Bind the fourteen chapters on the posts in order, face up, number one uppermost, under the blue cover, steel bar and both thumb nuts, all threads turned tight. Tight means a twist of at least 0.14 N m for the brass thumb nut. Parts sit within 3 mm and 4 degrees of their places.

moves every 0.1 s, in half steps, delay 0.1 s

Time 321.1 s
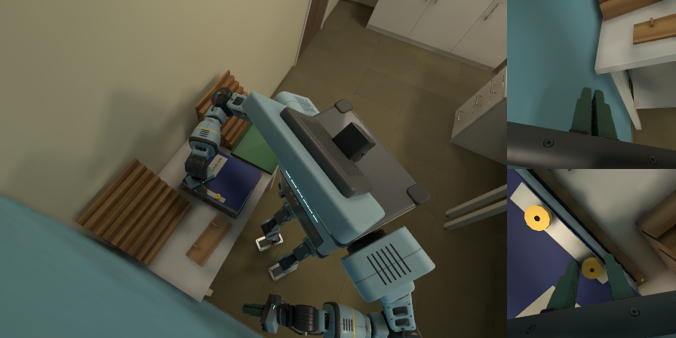C560 R454763368500600500428500431034e478697440 L503753250411544513539557572003e628729236

R500500500500392500500
R500500500500392500500
R500500500500390500500
R500500500500392500500
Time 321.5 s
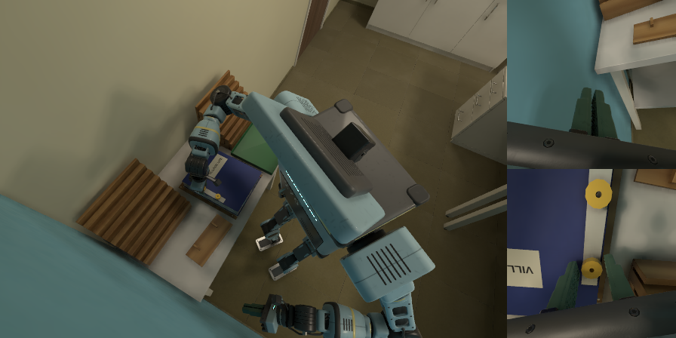C560 R454763368499600500501500400034e477695441 L503753250411544513539557572003e628729236

R500500500500390500500e492484499
R500500500500406500482
R500500500500482500500
R500500500500564500500
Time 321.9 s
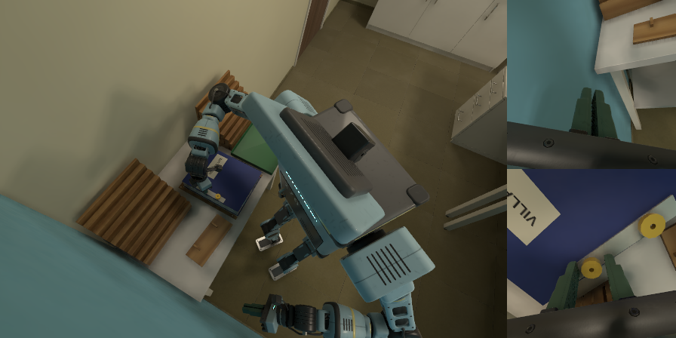C560 R454763368499600500564500423033e476693441 L503753250411544513539557572003e628729236

R500500500500602500500
R500500500500608500500
R500500500500610500500
R500500500500610500500
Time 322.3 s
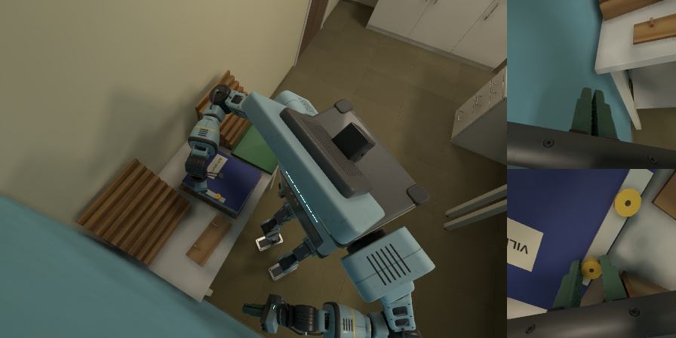C560 R454763368500600500497500400024e477695440 L503753250411544513539557572003e628729236

R500500500500608500500
R500500500500610500500
R500500500500610500500
R501500502500610500500
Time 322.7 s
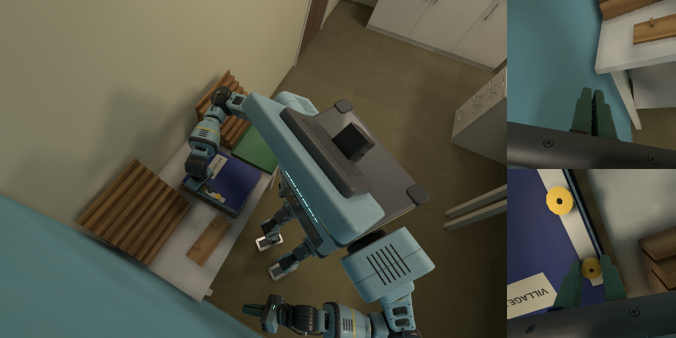C560 R454763368500600500424500435024e478698440 L503753250411544513539557572003e628729236

R501500502498608501500e504504502
R501500502500608500500
R501500502500610500500
R501500502500610500500
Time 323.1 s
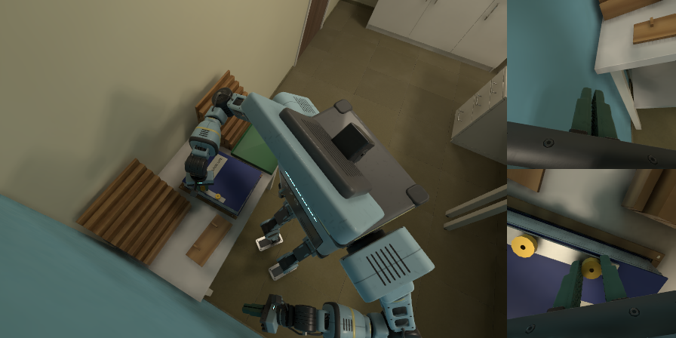C560 R454763368500600500401500512024e479700440 L503753250411544513539557572003e628729236

R501500502500608500500
R501500502500608500500
R501500502500608500500
R504500502500608500500
